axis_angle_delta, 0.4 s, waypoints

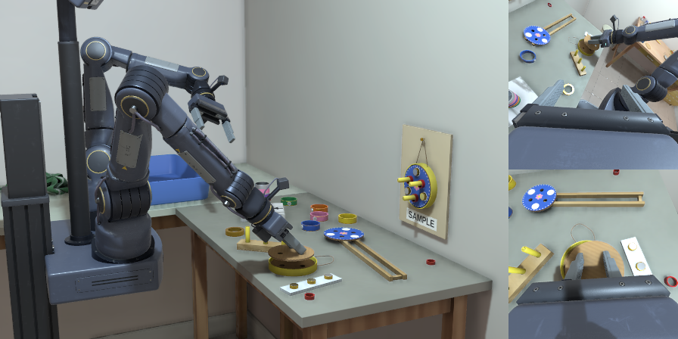R 443 -374 62, 69 4 -72, 5 -100 0, 37. L 371 37 289, 2 -80 -60, -86 -33 40, 110. Base. Camera -172 -1765 579, 34 92 -21, 94 -35 -1

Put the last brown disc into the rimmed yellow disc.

right position: 1.4 2.1 -2.0; rotation: -0.35 0.48 -0.81 0.1; gripper: 3.2
left position: 0.0 0.0 0.0; rotation: -0.40 -0.88 -0.26 0.1
